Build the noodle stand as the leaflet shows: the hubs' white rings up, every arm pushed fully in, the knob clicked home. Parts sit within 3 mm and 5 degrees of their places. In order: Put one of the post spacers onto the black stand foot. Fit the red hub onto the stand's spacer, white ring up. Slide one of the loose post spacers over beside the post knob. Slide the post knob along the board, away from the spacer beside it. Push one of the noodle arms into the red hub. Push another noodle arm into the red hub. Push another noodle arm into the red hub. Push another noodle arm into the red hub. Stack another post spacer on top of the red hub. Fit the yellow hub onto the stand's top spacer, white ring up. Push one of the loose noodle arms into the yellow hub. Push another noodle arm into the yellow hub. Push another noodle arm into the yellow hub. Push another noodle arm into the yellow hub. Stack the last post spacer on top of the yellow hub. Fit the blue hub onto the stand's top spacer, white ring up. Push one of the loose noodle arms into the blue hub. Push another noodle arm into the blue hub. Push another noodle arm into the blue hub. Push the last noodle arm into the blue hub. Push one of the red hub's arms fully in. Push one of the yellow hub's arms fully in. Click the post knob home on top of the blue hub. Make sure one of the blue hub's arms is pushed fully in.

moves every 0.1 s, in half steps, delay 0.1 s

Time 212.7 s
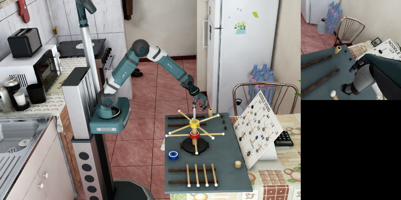C529 R560758667486599496596514522027t515517625i515576625m506544574e477640643

R551560562549556480500
R553556550552554482500
R552550534552552482500
R545542526546542485500
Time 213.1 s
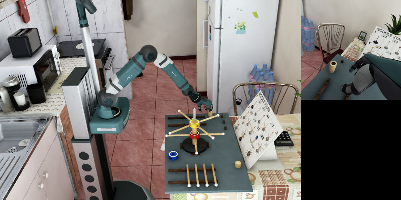C529 R572770680505594534599501484028t515517625i515576625m506544575e486651649

R535534525531526491500
R521524520516512495500
R509512509506504496500
hold
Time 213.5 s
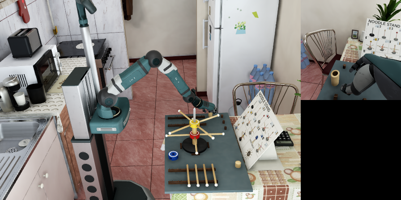C529 R579775686516586549595500468028t515517625i515576625m506544575e493660652

hold
hold
hold
R507512522500498500500
R513524545502494501500
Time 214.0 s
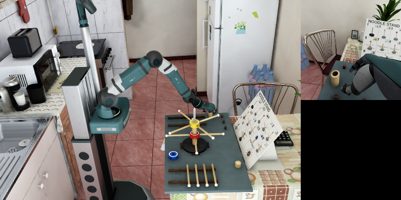C529 R579776686517585550595500468028t515517625i515576625m506544575e493661652

R515528553500492500500
R513522545t500505500i500495500
R508512524501496498500
Rt500505500i500495500
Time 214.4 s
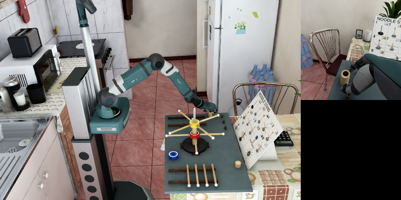C529 R582781695515585551596500472027t515518625i515575625m506544575e495667657

R501498503500500500500t500505500i500495500
R500498500t500504500i500495500
Rt500505500i500495500
Rt500505500i500495500
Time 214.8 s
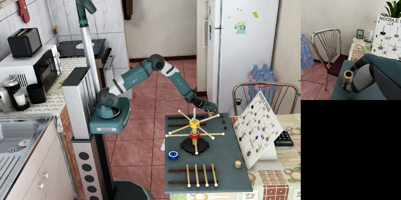C529 R582781697514585551596500473017t515524625i515569625m506544575e496668657

Rt500505500i500495500
Rt500502499i500498499
Rt500505498i501494498m500500498
Rt500509497i501491497m500500497
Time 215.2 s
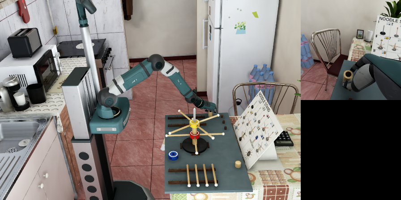C529 R582781697514585551596500473013t515527625i515566626m506544575e496668657

Rt500511497i501490497
Rt501510498m500500497
Rm500500497
Rm500500497
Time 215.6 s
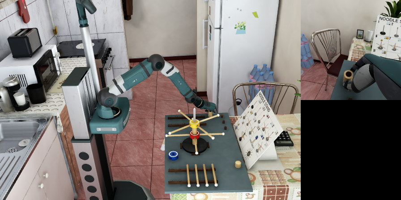C529 R582781697514585551596500473012t515528624i515565625m507544571e496668657

Rm500500497
hold
Rm500500497
hold
Rm500500497
R499496497
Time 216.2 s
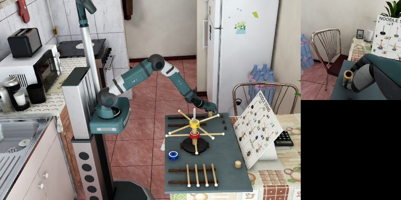C529 R582781697514585551596500473012t515527624i515565625m507544566e496668657

R493478487500502500500m500500497
R485458472500504500500
R473440448500508500500
R463428427500510500500
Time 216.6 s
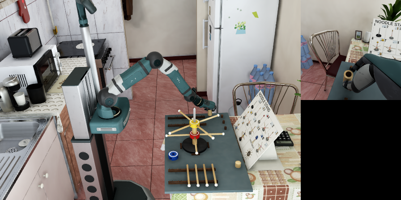C529 R580775692516585551596500471012t515527624i515565625m507544563e494664655

R458422415500512500500
R456420415500514500500
R456422415499514502500
R457420413499514502500
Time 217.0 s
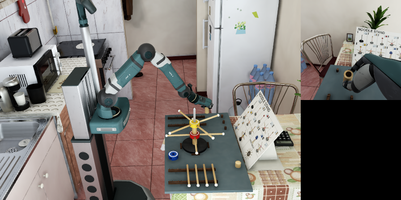C529 R572759675521584549592500462012t515528624i515565625m507544563e484647647

R457420413499516502500
R457420413499516502500
R457422413500516500500
R458422411500518500500
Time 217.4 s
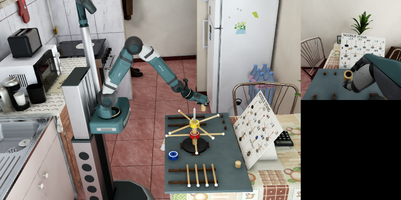C529 R564744659525585547588500453012t515528624i515565625m507544563e468633638

R456420410499518502500
R456420410499518502500
R457420413499518502500
R458420411500520500500
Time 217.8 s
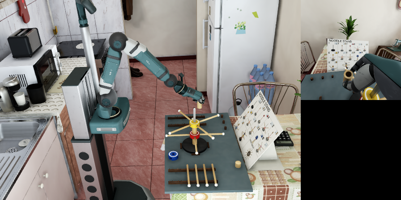C529 R554726639532585543581500441012t515528624i515565625m507544563e450625632

R459426414500520500500
R462438422499518502500
R472464441499514502500
R482486457500510500500
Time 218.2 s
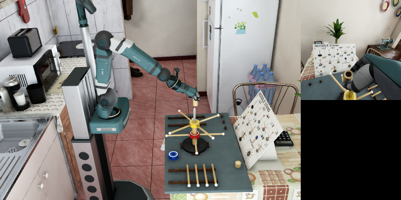C529 R547713624536585539573500432012t515528624i515565625m507544563e432621631

R492498476
hold
hold
hold
R500500500500500500500
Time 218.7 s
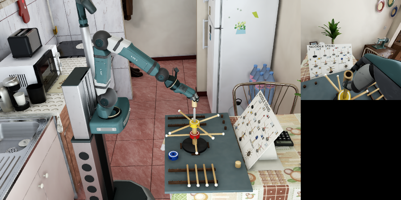C529 R545711618538585537570500428012t515528624i515565625m507544563e429621631

hold
R500500500
hold
R500502500
R500516500
R500534500501500503500
R501550498
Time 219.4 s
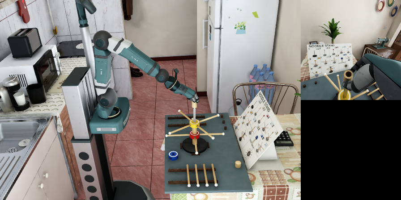C529 R545713618538585537570500428012t515528624i515565625m507544563e430621631

R501564498
R500582500
R498592499
R500576500
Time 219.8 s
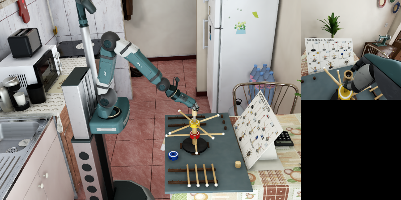C529 R545725618537585537570501428012t515528624i515565625m507544563e440622629

R498550499
R498524499
hold
hold
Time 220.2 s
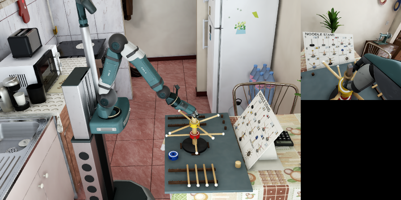C529 R545737618537585537570501428012t515528624i515565625m507544563e450625627

hold
Rt500505499i501496499
Rt501500500i500499500
Rt500498500i500502500
Rt500496500i500504500
Rt500494500i500507500m500499503
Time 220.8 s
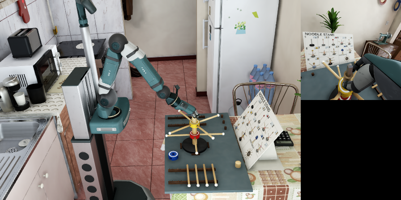C529 R545737618537585537570501428015t516526624i515567625m507544563e450625627

Rm500499506
Rm500501507
Rt500499500m500500506
Rm499500506
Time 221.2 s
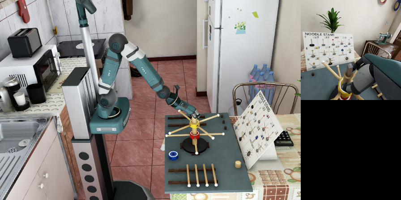C529 R545737618537585537570501428023t515521624i515573625m507544569e450625627

hold
hold
hold
R491492491500504500500t500488500i500512500
R473482475500508500500t500483500i500516500
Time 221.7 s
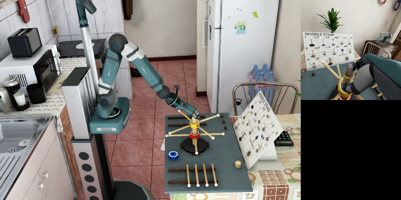C529 R545737618537585537570501428023t515520624i515573625m506543574e450625627

R467486447497512492500
R478506417490518479500i500507500
R482536403480512483500
R471566408468498506500
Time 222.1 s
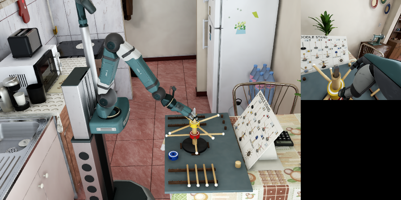C529 R540735608546583532563494422046t515505624i515589625m506543574e447624625

R453582424461484527500
R444588435464478540500
R435590442471478543500
R428590452480482539500
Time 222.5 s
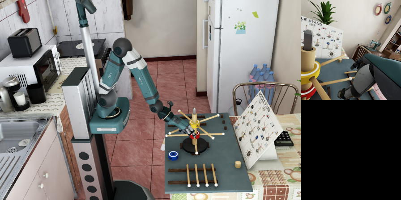C529 R532752591532594513571485431048t515503624i515590625m506543574e457629617

R422588469493496528500
R416586488509514514500
R428572504514522503500
R456554516512516499500
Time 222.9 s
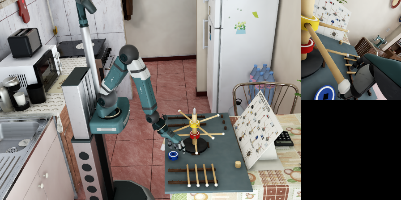C529 R515771584512599509575497434048t515503624i515590625m506543574e465635608

R481534515507508499500
R494514508
R497502501
hold
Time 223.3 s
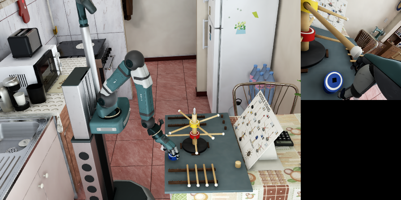C529 R509779587514598514570500428048t515503624i515590625m506543574e470640603

hold
hold
R502512510503504495500
R502526521506506492500
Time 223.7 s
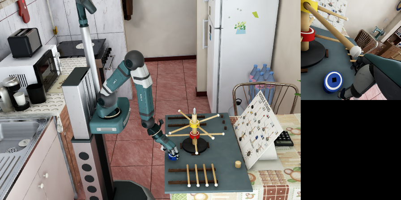C529 R509779587513598514570500428048t515503624i515590625m506543574e470640603

R505532530506504492500
R507530530505498496500
R508526529
R509522522501494498500t500505500i500495500
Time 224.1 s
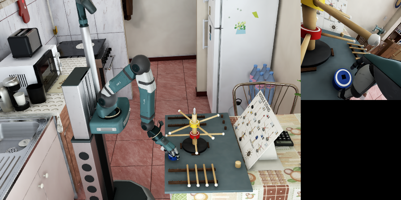C529 R510785593518597517568500427048t515503624i515590625m506543574e477646603

R506512514
Rt500505500i500495500
R500500500t500505500i500495500
Ri500495500
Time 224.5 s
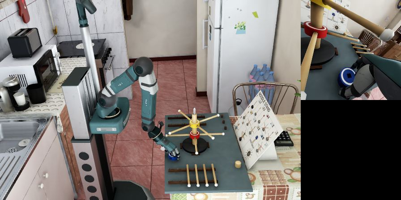C529 R511787595519597518570500429041t516508624i515584625m506543574e481649603

Rt500504500i500495500
Rt500504500i500495500
Rt500499500i500499500
Rt500503500i500496500
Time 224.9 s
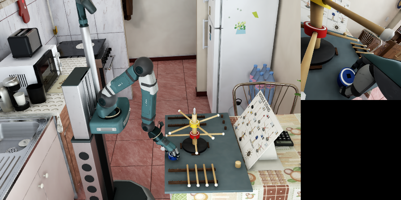C529 R511787595519597518570500429035t515511624i515580625m506543574e481649603

Rt500507499i501493499m500500497
Rt500511499i501490499
Rm501500497
Rt501512499i501489499m501500497
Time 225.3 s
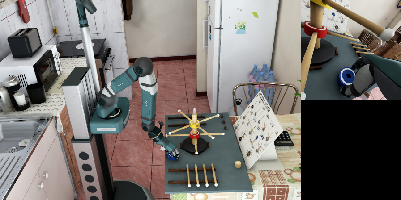C529 R511787595519597518570500429033t515513624i515579625m506543571e481649603

Rm500500497
Rm500500497
Rm500500497
hold
Rm500500497
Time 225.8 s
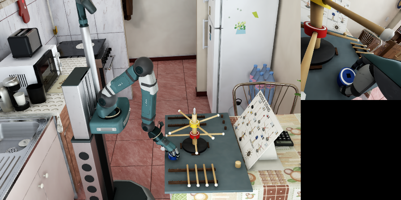C529 R511787595519597518570500429033t516513624i515579625m507543567e481649603

R504500497
R515502483500504500500
R527506469504508497500m500501498
R520506474508520488500
R504504488515530480500
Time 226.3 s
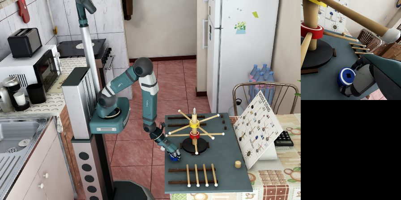C529 R513788593519596518569500427033t516513624i515578625m506543564e481650602

R496504495517534475500
R494504499519534472500
R493506501518532469500
R493506501516528470500
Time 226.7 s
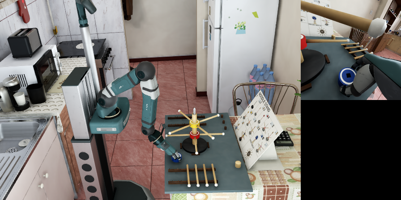C529 R515788591540589523550500413032t516514624i516577625m506544563e483655599

hold
R497502501501502498500
R500500500495492509500
R500500500494488515500
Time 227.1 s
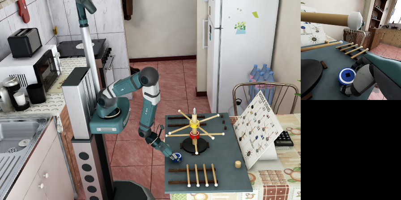C529 R515788591553581523540500408032t516514624i516577625m506544563e486660597

R500500500496492512500
hold
hold
hold
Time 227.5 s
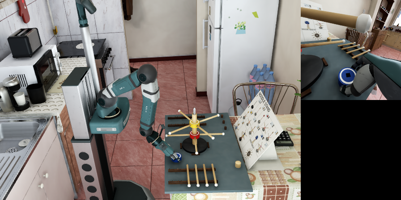C529 R515788591546586523545500410032t516514624i516577625m506544563e485657598

hold
R502500501496492507500
R504498502492484516500
R504498502487478520500
R506498501486474522500
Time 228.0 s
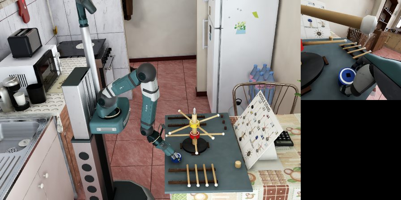C529 R515788591540589522549499413032t516514624i516577625m506544563e483655599

R506498501485470524500
R505500503488474519500
R501502503498496504500
R497504501508516488500
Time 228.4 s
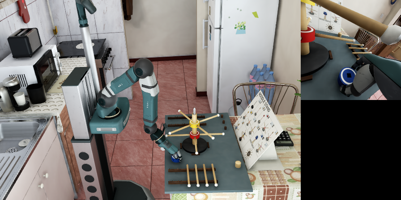C529 R515788591522596519565500424032t516514624i515577625m506544563e481651601

R496504500513522484500
R496504498511518488500
R498502499506512492500
R498502499
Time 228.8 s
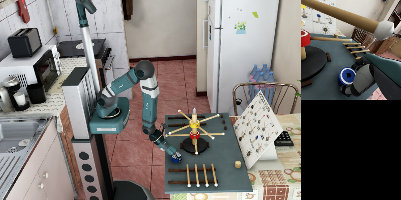C529 R515788591532592522556500417032t516514624i516577625m506544563e482653600

hold
hold
hold
R504474493497492510500
R513444484493484519500
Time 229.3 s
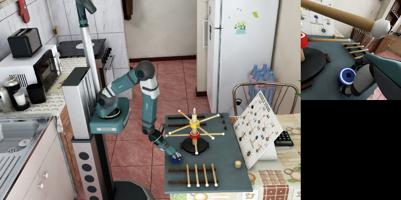C529 R515788591534591522554500416032t516514624i516577625m506544563e482653600

R524410474487470529500
R531390471485460537500
R539376482491464531500
R542374501497476519500
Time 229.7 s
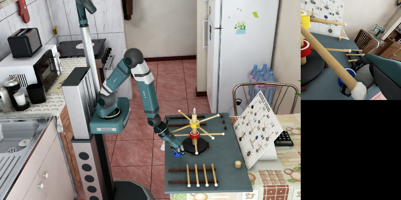C529 R519772586511598518570505428032t516514624i515577625m506544563e466636608

R544378520503490504500
R544384536506500492500
R545388548510508485500
R546392555512510481500
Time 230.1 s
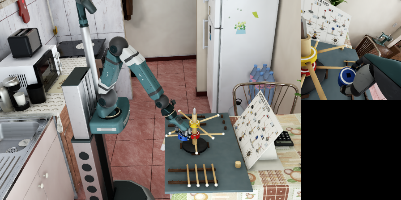C529 R526749588504598518576509436032t516514624i515577625m506544563e449625620

R547400562513510480500
R548408572513506480500
R549422584509496482500
R545444591507490486500
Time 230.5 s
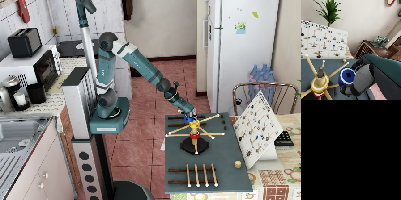C529 R537724602520594527573504431032t516514624i515577625m506544563e437622627

R534476574504488488500
R522500549502492492500
R509510527502496496500
hold
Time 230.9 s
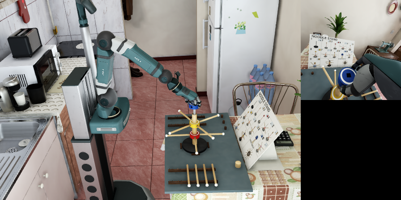C529 R545717616525592531577500437032t516514624i515577625m506544563e435621630

hold
R502500501
hold
hold
